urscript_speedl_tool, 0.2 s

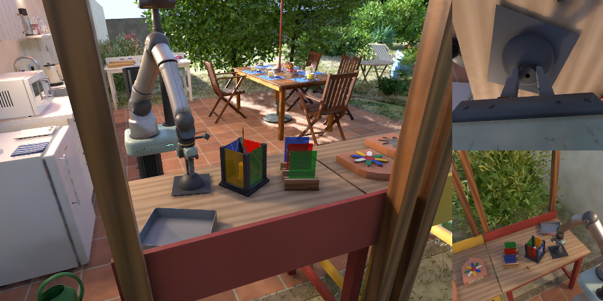R -180 575 1081, 1 100 0, 47 0 -88, 28. Camera 649, -2 41 91, 100 4 0

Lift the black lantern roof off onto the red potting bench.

speedl(in_tool([0.000, 0.000, 0.010, 0.00, 0.00, 0.00]), a=5)
rq_move(138)
